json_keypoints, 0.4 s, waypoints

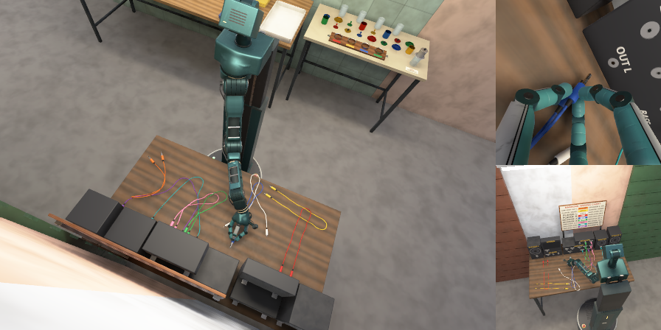R 574 258 30, 78 2 -62, 34 -86 39, 11, tips 0 -19 153, 8 5 150, -12 7 152. Base. Camera 870 305 1374, -47 -10 -88, -39 91 11
{"arm": {"points": [480.2, 255.2, 104.1, 569.0, 271.3, 23.5, 579.4, 244.6, 35.7], "thumb": [0.0, -18.6, 152.7], "index": [8.1, 4.7, 150.1], "middle": [-11.8, 6.8, 152.5]}, "base": [0.0, 0.0, 0.000]}

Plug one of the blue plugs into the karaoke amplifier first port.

{"arm": {"points": [480.0, 254.2, 99.9, 568.2, 270.0, 18.6, 578.7, 243.4, 30.7], "thumb": [0.0, -15.2, 152.5], "index": [12.9, 7.7, 152.7], "middle": [-9.4, 5.4, 152.3]}, "base": [0.1, 0.0, 0.000]}
